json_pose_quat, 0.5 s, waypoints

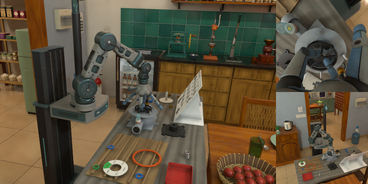R 407 136 107, 0 1 -100, -9 100 1, 18, tips 0 -18 157, 119 0 142, 0 19 157, -120 0 142. Base. Camera 816 -1187 705, -30 89 -34, 94 33 3
{"arm": {"position": [0.407, 0.136, 0.107], "rotation": [0.001, -0.043, 0.999, 0.003], "gripper": 0.018, "thumb": [0.000, -0.018, 0.157], "index": [0.119, 0.000, 0.142], "middle": [0.000, 0.019, 0.157], "ring": [-0.120, 0.000, 0.142]}, "base": [0.000, 0.000, 0.000]}

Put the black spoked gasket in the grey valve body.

{"arm": {"position": [0.407, 0.135, 0.095], "rotation": [0.002, -0.050, 0.999, -0.001], "gripper": 0.003, "thumb": [0.000, -0.015, 0.156], "middle": [0.000, 0.012, 0.154]}}
